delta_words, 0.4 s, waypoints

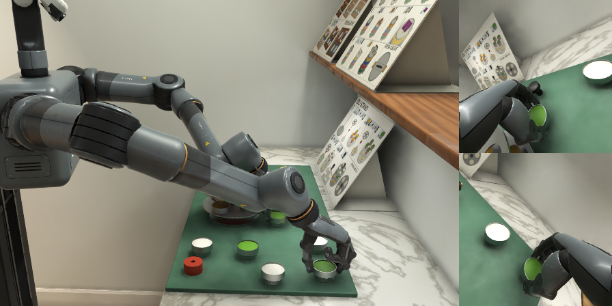R 204 517 823, 0 100 0, 99 0 16, 44, tips 17 15 123, 26 75 124, 6 75 124, -13 40 64. L 128 514 1068, 0 100 0, -87 0 -49, 43, tips 17 -17 124, 26 -76 125, 6 -77 125, -13 -40 63. Base. Camera 561, 0 31 95, 100 0 0

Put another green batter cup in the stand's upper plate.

R left 4 up 26 away 8 tipaway 0 close 15t501522496i499490498m500488497r500500495 L left 1 up 51 away 2 cw 9 close 15t502479496i499511498m500512497r500500496 B500500500
